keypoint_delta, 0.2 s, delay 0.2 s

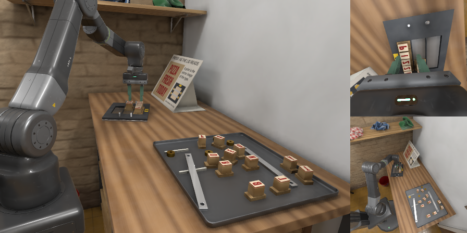R -175 282 1133, 0 100 0, -100 0 1, 43. Base. Camera 365, 1 31 95, 100 -5 0

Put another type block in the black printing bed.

R567500417499500491500500510 B500500500
